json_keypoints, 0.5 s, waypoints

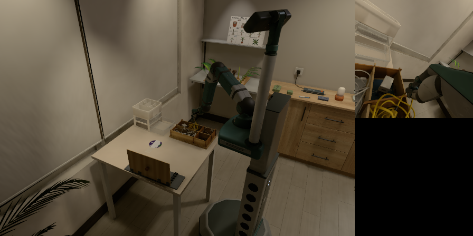R 575 -262 110, 20 1 -98, 79 -60 15, 0, tips 14 42 124, 24 46 124, 5 49 125. Base. Camera -329 1239 1151, 50 -70 -51, -82 -58 0
{"arm": {"points": [551.5, -263.0, 227.4, 567.0, -255.6, 108.2, 582.8, -267.5, 111.2], "thumb": [14.4, 41.9, 124.2], "index": [23.9, 46.2, 124.4], "middle": [5.0, 49.2, 125.4]}, "base": [0.0, 0.0, 0.000]}

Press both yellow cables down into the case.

{"arm": {"points": [530.0, -240.7, 205.0, 555.5, -247.5, 87.5, 571.7, -257.7, 93.3], "thumb": [16.9, 58.0, 117.4], "index": [21.4, 40.4, 121.9], "middle": [5.0, 41.4, 120.4]}, "base": [0.1, 0.0, 0.000]}
